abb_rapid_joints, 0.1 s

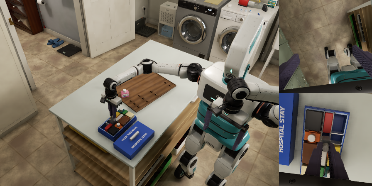R joints 69 67 -64 74 -99 94 -6, 482 -511 132, 0 1 -100, 18 -98 -1, 15. L joints 154 22 -126 79 -34 100 -138, 412 156 483, 0 0 -100, 0 -100 0, 128. Torso joints 390. Base. Camera 1081 378 1259, -51 -55 -66, -74 67 1
T_ROB_R: MoveAbsJ [69.0,66.8,-63.9,74.0,-99.3,94.2,-5.6], vmax, fine, tool0;
T_ROB_R: g_MoveTo 15.3;
T_ROB_L: MoveAbsJ [154.4,22.3,-126.5,79.3,-34.0,99.9,-137.8], vmax, fine, tool0;
T_ROB_L: g_MoveTo 128.0;
Set_torso [389.9];
Set_base [0.0,0.0,0.0];

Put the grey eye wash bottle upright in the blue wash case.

T_ROB_R: MoveAbsJ [68.4,66.8,-64.0,74.1,-99.4,93.5,-5.5], vmax, fine, tool0;
T_ROB_R: g_MoveTo 0.0;
